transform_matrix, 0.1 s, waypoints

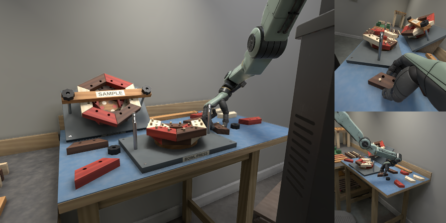R 510 163 27, -35 -13 -93, -35 94 0, 45, tips 19 22 148, 31 86 150, 8 87 150, -13 51 67. Base. Camera -355 251 281, 96 17 -22, 17 -99 -1
matrix: -0.868 -0.352 -0.349 0.510 -0.326 0.936 -0.133 0.163 0.374 -0.001 -0.927 0.027; gripper: 0.045; thumb: 0.019 0.022 0.148; index: 0.031 0.086 0.150; middle: 0.008 0.087 0.150; ring: -0.013 0.051 0.067
base: 0.000 0.000 0.000

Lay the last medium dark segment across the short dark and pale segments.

matrix: -0.868 -0.351 -0.350 0.510 -0.325 0.936 -0.133 0.163 0.374 -0.002 -0.927 0.038; gripper: 0.059; thumb: 0.019 0.017 0.148; index: 0.031 0.095 0.149; middle: 0.008 0.094 0.149; ring: -0.013 0.048 0.076
